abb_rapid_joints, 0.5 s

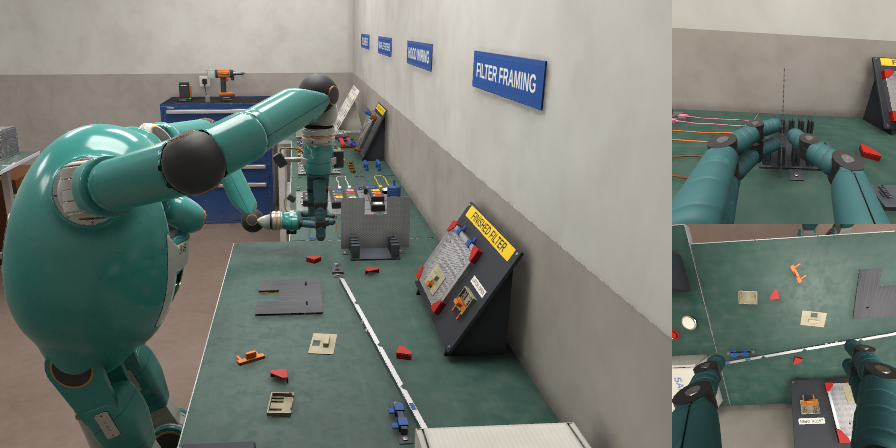R joints 104 72 -66 100 -72 103 144, 449 -236 322, 0 0 -100, 0 100 0, 126, tips 0 -75 146, 12 74 147, -12 74 147. L joints 53 88 -99 104 115 64 68, 505 473 100, 100 0 -2, 0 -100 0, 6, tips 0 12 145, 12 -11 146, -12 -11 146. Torso joints 473. Base. Camera 410 -1377 676, 6 95 -30, 100 -6 0
T_ROB_R: MoveAbsJ [103.9,72.0,-65.7,100.3,-71.7,102.9,144.4], vmax, fine, tool0;
T_ROB_R: g_MoveTo 126.1;
T_ROB_R: Set_thumb [0.0,-74.9,145.6];
T_ROB_R: Set_index [11.5,73.6,146.7];
T_ROB_R: Set_middle [-11.5,73.6,146.7];
T_ROB_L: MoveAbsJ [52.8,88.0,-98.8,103.9,115.3,64.4,68.2], vmax, fine, tool0;
T_ROB_L: g_MoveTo 6.1;
T_ROB_L: Set_thumb [0.0,12.3,145.5];
T_ROB_L: Set_index [11.5,-10.8,146.3];
T_ROB_L: Set_middle [-11.5,-11.1,146.2];
Set_torso [472.8];
Set_base [0.0,0.0,0.0];

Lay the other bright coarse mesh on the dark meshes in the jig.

T_ROB_L: MoveAbsJ [54.1,85.4,-97.1,99.3,116.3,61.3,69.3], vmax, fine, tool0;
T_ROB_L: g_MoveTo 6.0;
T_ROB_L: Set_thumb [0.0,11.7,145.4];
T_ROB_L: Set_index [11.5,-10.9,146.2];
T_ROB_L: Set_middle [-11.5,-11.2,146.1];
Set_base [0.0,0.1,0.0];
